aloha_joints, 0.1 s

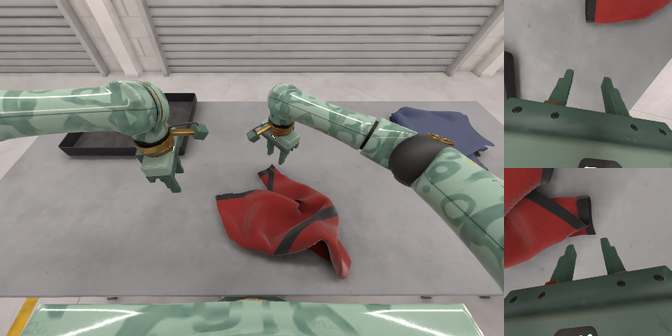R joints 72 15 -75 72 99 -108 -42, 542 -78 869, 2 -1 -100, 76 65 1, 40. L joints 95 47 -97 122 115 -101 21, 399 182 957, 0 1 -100, -100 -9 0, 45. Torso joints 336. Base. Head 0 54. Camera 140 0 1362, 58 0 -81, 0 -100 0
[1.652, 0.819, -1.699, 2.124, 2.003, -1.755, 0.373, 0.41, 1.259, 0.256, -1.317, 1.249, 1.720, -1.892, -0.735, 0.36, 0.336, 0.000, 0.000, 0.000, -0.001, 0.948]

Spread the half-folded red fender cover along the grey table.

[1.652, 0.819, -1.699, 2.124, 2.003, -1.754, 0.373, 0.41, 1.230, 0.218, -1.308, 1.138, 1.688, -1.850, -0.833, 0.36, 0.336, 0.000, 0.000, 0.000, 0.001, 0.948]
